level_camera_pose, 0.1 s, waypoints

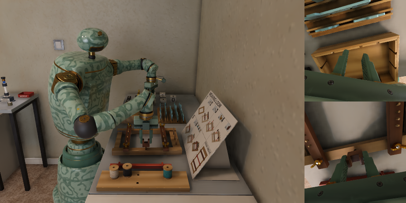R -27 528 966, 0 100 0, 100 0 4, 33. L -4 475 1452, 0 100 0, -45 0 -89, 30. Base. Camera 602, 0 32 95, 100 -1 0
R493632492500600500600500504033 L499619613500600500455500411030 B500500500

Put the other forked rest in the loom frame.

R493634492500600500600500504000 L499619613499600500455500411030
